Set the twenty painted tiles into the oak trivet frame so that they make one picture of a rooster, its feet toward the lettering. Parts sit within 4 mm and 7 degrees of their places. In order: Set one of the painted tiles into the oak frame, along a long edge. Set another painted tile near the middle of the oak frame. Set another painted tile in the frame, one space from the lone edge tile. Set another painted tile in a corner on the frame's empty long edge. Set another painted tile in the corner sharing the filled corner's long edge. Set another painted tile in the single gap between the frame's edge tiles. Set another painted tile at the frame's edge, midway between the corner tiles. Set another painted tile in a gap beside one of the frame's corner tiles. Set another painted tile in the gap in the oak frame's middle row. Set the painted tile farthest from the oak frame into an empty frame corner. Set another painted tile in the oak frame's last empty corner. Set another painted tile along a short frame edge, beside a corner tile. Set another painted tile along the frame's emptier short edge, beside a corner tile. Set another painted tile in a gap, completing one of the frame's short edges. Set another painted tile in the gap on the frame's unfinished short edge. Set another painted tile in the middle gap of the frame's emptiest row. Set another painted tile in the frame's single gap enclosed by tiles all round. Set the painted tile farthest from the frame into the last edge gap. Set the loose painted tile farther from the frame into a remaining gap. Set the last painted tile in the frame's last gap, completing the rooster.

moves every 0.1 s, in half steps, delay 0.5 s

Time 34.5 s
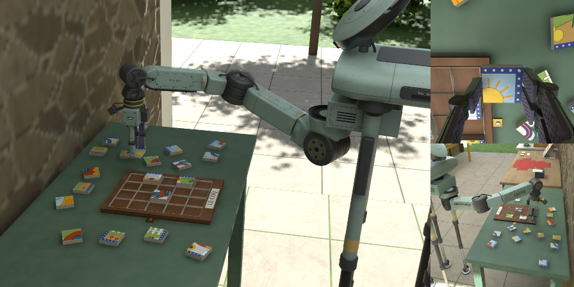C524 R435687653500600500504500600049e517645687

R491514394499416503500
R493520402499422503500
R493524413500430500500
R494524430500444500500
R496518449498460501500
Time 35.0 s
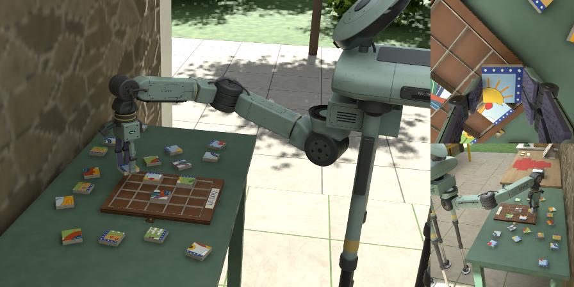C524 R433689625501600500432501573049e507647672

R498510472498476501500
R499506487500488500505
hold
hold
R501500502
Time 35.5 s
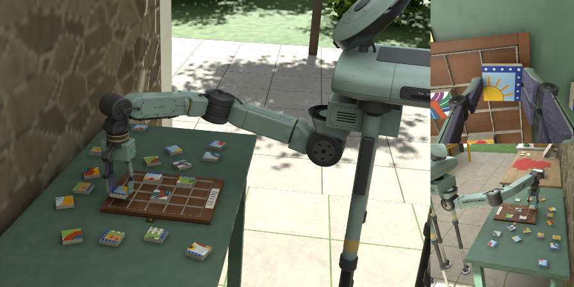C524 R431694603500600500403500524038e501650657

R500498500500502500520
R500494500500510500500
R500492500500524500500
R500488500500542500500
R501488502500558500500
